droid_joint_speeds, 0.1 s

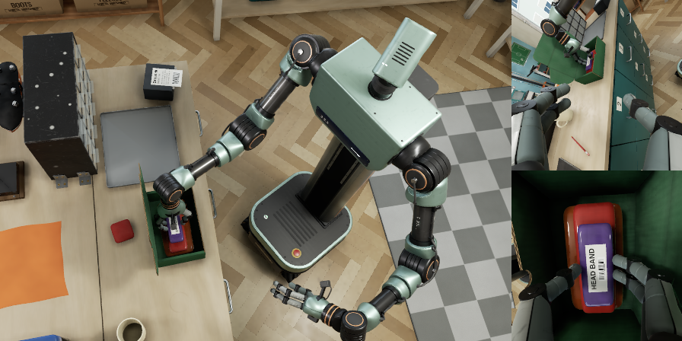R joints 38 -2 58 7 -91 28, 628 -181 59, 8 16 -98, 90 -45 0, 43, tips 0 -30 145, 12 30 146, -12 30 146. L joints 12 36 96 95 -84 -33, 511 225 231, 20 -85 -48, -64 26 -72, 75, tips 0 47 145, 12 -45 147, -12 -45 147. Torso joints 859. Base. Camera 858 254 1652, -33 -24 -91, -76 64 11

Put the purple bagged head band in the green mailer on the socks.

[0.00, 0.00, 0.00, 0.00, 0.00, 0.00, 0.66, 0.000, -0.149, 0.032, 0.000, 0.127, 0.023, 0.000, 0.117, 0.021, 0.00, 0.00, 0.00, 0.00, 0.00, 0.00, 0.40, 0.000, 0.000, 0.000, 0.000, 0.000, 0.000, 0.000, 0.000, 0.000, 0.000, 0.000, 0.000, 0.00]
